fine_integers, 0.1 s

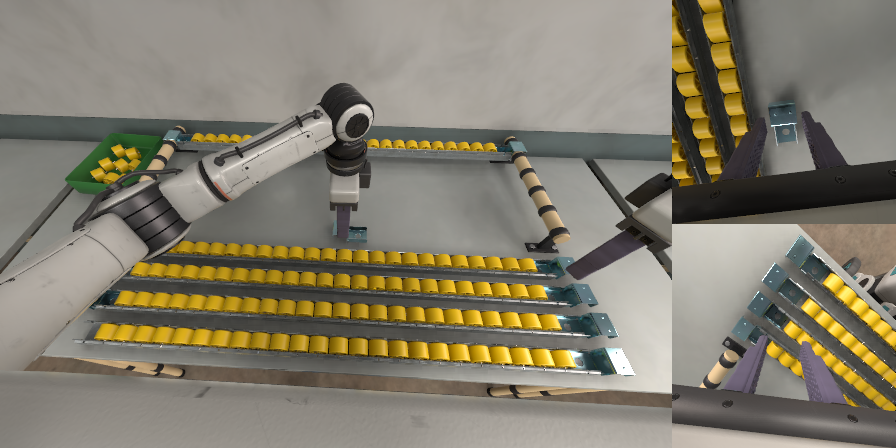R 362 -402 137, 0 1 -100, -50 86 0, 47. L 486 4 57, 1 -1 -100, 100 1 1, 50. Base. Head 3 54. Camera 143 4 524, 58 3 -81, 5 -100 0
36213,-40173,13664,-8164,30326,85,4653,48560,442,5731,22024,22245,35,5043,0,0,0,497,9487

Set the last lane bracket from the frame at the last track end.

36215,-40163,13655,-8164,30326,84,4653,48563,452,5746,22032,22238,34,5006,-5,-3,0,515,9486
